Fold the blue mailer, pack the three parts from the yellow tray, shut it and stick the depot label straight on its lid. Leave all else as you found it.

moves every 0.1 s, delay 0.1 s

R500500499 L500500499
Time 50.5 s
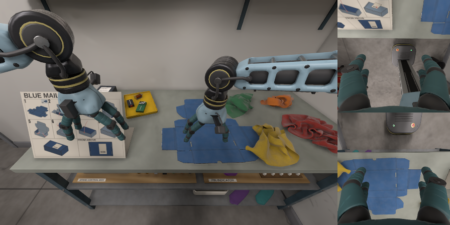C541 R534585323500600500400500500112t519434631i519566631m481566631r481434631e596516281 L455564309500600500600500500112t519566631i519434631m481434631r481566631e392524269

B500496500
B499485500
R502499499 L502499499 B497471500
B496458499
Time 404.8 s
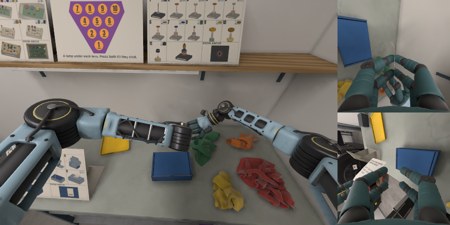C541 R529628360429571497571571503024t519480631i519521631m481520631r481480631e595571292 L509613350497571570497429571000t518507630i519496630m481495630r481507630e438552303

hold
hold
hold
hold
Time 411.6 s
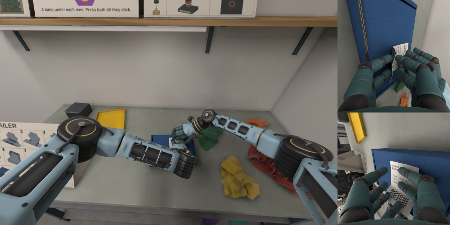C540 R512637358429571499571571502021t519480631i519517631m481517631r481480631e588576295 L513636342494571571494429570005t518511630i519490631m481488631r481511630e446566304

L501499492500486500500m500504498
Ri500523503m500531502 L501499491500488500500m500505498
L500499488500494500500
Ri500524503m500532502 L500499485500502500500t500501500i500498500m500501499r500501500
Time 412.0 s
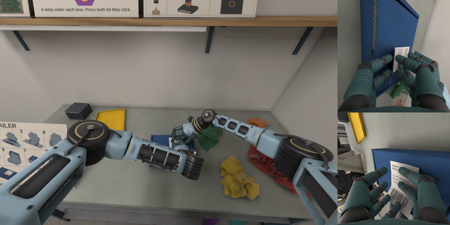C540 R511636358429570499570571502022t519480631i519518631m481518631r481480631e588576296 L513636339484571569485429569004t518511630i519490630m481491630r481511630e451568303

L499499484500509500500t500502501i500497500m500496501r500502501
Ri500523503m500532502 L499497482500514500500t500503501e486489503
L499496484500513500500i500498500m500496501r500502501
Rm500532501 L499497489
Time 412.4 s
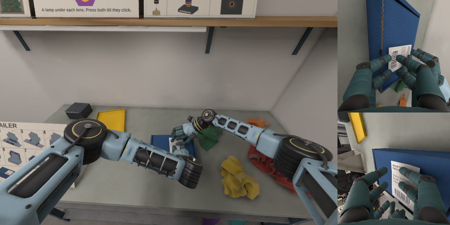C540 R511636358429570499570571502023t519480631i519519631m481518631r481480631e588576296 L513635334493570571493429570010t518513631i519487631m481488630r481513631e447566304

Ri500523503m500533501 L499499495499504500500i500499500
Ri500523503
Ri500524503
Rm500533501 L500500501
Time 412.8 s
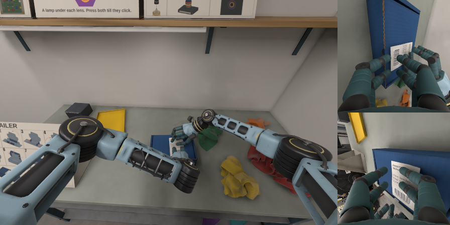C540 R511636358429570499570571502023t519480631i519520631m481519630r481480631e588576296 L513635332496571571496429571011t518513631i519486631m481486631r481513631e446565304

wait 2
L501501502
Rm500534502 L502501503
Ri500524503
hold
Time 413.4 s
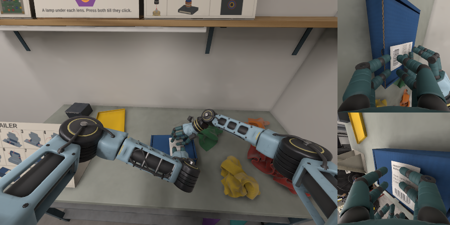C540 R511636358429570499570571502024t519480631i519520631m481519631r481480631e588576296 L513635333496571571496429571011t518513631i519486631m481486631r481513631e447565304

hold
L500499502
R502510498 L500491505500502500500
R502508498i500524503m500534501 L499484510500503500500
R502506499 L499486520500503500500
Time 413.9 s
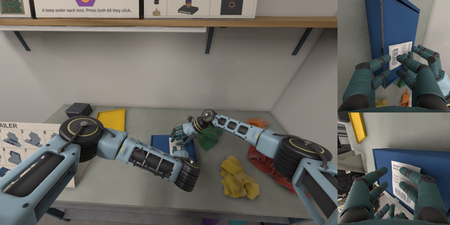C540 R511636358429570499570571502024t519480631i519520631m481520631r481480631e588576296 L513633334496571571497429571011t518513631i519486631m481486631r481513631e445564304

R502506499 L499495530
R502506499 L499507537
Rm500531501 L500516536
Ri500521502m500529501 L500521526
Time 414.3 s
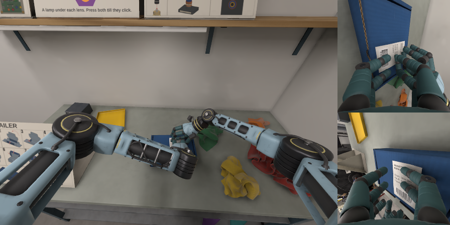C540 R511636358429570499570571502027t519480631i519523632m481524631r481480631e588576296 L513632343498571571498429571011t518513631i519486631m481486631r481513631e445563304

Ri500520501m500528501 L500521514
Ri500519501m500527501 L500516499
Ri500518501m500526501 L500510488t500502501
Rm500525501 L501505480
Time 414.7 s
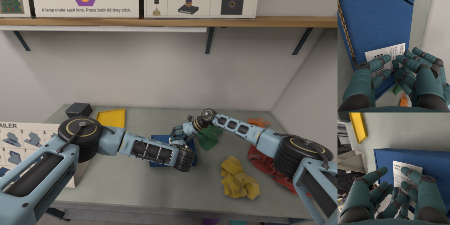C540 R511635358429570499570571502027t519480631i519523632m481524632r481480631e588576296 L513638347497571571498429571010t518513631i519486631m481487631r481514631e446567303

Ri500517501m500524501 L501502478i500499501
Rm500523502 L501497482m500498501
Ri500516502m500522502 L501492489i500498501
R503508498i500515502 L501491495
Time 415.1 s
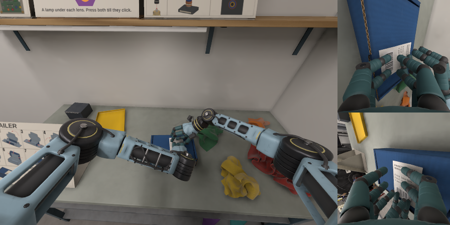C540 R511636358429570498570571502027t519480631i519523632m481524632r481480631e588576295 L513638340498571571498429571011t518514631i519487631m481487631r481514631e445567303

Rm500521502
Ri500514502m500521502
Rm500520502
Ri500514502
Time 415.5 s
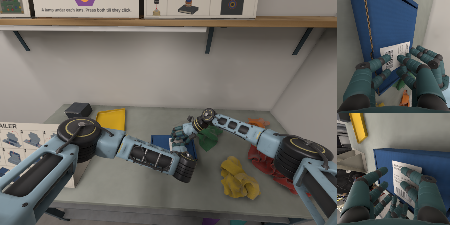C540 R511636358429570499570571502026t519480631i519522632m481523632r481480631e588576295 L513636339498571571498429571012t518514631i519486631m481486631r481514631e445566303

Ri500513502m500519502
hold
Rm500519502
Rm500518502 L500500499
Ri500512502
Rm500517502
Ri500512502
Ri500512502
Ri500512501m500516502
hold
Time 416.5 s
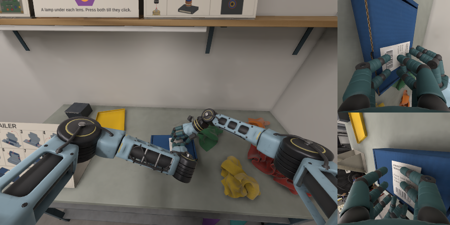C540 R511636358429570499570571502025t519480631i519521632m481522632r481480631e588576295 L513636339498571571498429571012t518514631i519486631m481486631r481514631e445566303

R502502498t500489500i500524499m500528499r500489500 L500497500t500512500i500489500m500488500r500512500
R502494498t500487500i500528499m500533498r500487500 L500492500t500519500i500481500m500481500r500519500
R510480498i500529499m500534497 L490482501497500500500
R524464498i500526498m500530496 L472470504492500500500e464475501
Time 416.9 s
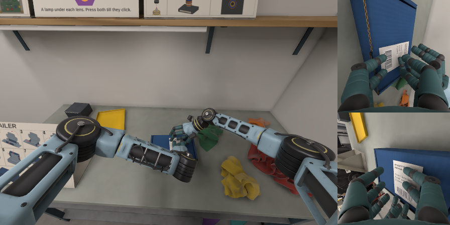C541 R512633357429571498571571502050t519469632i519535631m481536631r481469632e590574295 L513634339498571570498430571042t518530631i519472631m481471631r481528631e444564303

R541454497m500522497 L454462508487500500500e446466498
R554452495i500498500m500499500 L442460511486500499500
R564458494i500486502m500483503 L436463513486500499500
R571464494i500483502m500480503 L434466515487500500500
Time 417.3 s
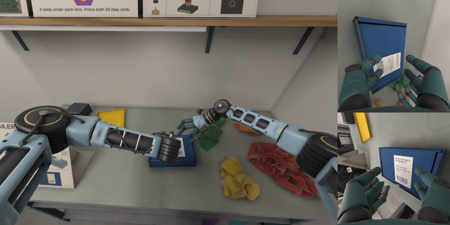C541 R527619356429571499571571502062t519467631i519545630m481549630r481467631e601567289 L496622342499581559498441581050t518533631i519467631m481467631r481533631e424554301

R568471494m500484501 L433470518488500500500
R560478495 L432473519489500500500
R546484496 L436477519490500500500
R534489497e508493494 L445482515492500500500
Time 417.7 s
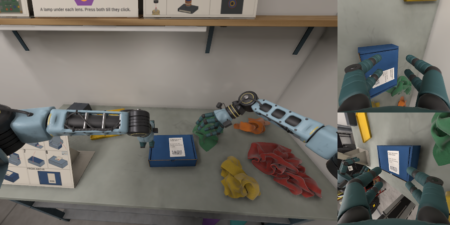C541 R548611355429570499570571502051t519467631i519534631m481534631r481467631e610564282 L474613348499588548498452588050t518533631i519467631m481467631r481533631e405548292

R521493498 L458486512494499500500
R512496498 L470490508496499500500
L481494505
L490497502
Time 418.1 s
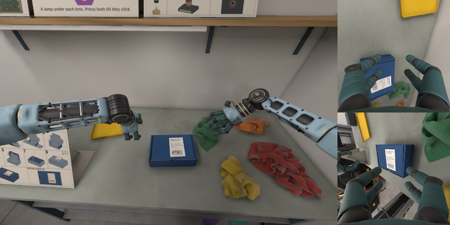C541 R554609355429571498570571502050t519467631i519534631m481533631r481467631e612563281 L462609351499590543497457590050t518533631i519467631m481467631r481533631e399547287

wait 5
L499500498
hold
hold
hold
